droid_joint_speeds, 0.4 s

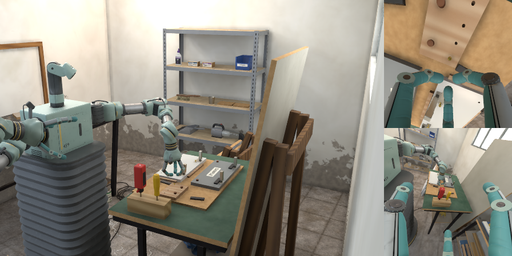R joints 49 63 7 105 -80 109 -140, 374 -301 462, 19 94 -29, 95 -25 -17, 142, tips 0 -82 147, 71 41 147, -71 41 147. L joints 91 61 -106 113 -129 91 -99, 459 340 70, 10 7 -99, -59 -80 -11, 20, tips 0 18 132, 16 -9 133, -16 -9 132. Torso joints 403. Base. Camera 1343 -1160 859, -44 85 -29, 88 47 1

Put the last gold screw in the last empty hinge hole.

[0.00, 0.00, 0.01, 0.01, 0.00, 0.00, 0.00, 0.00, 0.000, 0.000, 0.000, 0.000, 0.000, 0.000, 0.000, 0.000, 0.000, -0.10, -0.17, 0.04, -0.22, 0.19, -0.04, -0.07, 0.86, 0.000, 0.000, 0.000, 0.000, 0.000, 0.000, 0.000, 0.000, 0.000, 0.000, 0.000, 0.000, 0.000]
